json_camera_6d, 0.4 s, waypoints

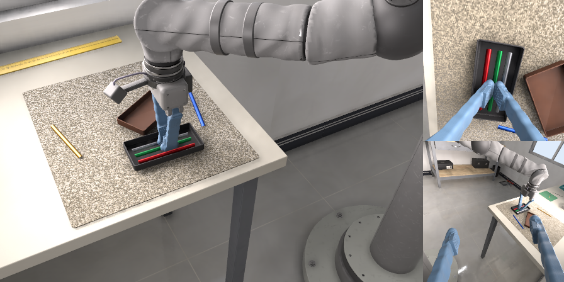R 234 -454 960, -23 91 -36, -92 -32 -22, 124. L -83 1 861, -3 72 69, -44 -64 64, 0. Camera 612, 3 -72 -69
{"right": {"position": [0.234, -0.454, 0.960], "rotation": [0.311, -0.280, -0.908, -0.923, -0.317, -0.218], "gripper": 0.124}, "left": {"position": [-0.083, 0.001, 0.861], "rotation": [-0.900, 0.283, -0.333, -0.435, -0.635, 0.638], "gripper": 0.000}}

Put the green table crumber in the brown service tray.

{"right": {"position": [0.233, -0.454, 0.960], "rotation": [0.310, -0.280, -0.909, -0.923, -0.316, -0.218], "gripper": 0.124}, "left": {"position": [-0.112, -0.069, 0.894], "rotation": [-0.695, 0.466, -0.547, -0.699, -0.614, 0.366], "gripper": 0.000}}
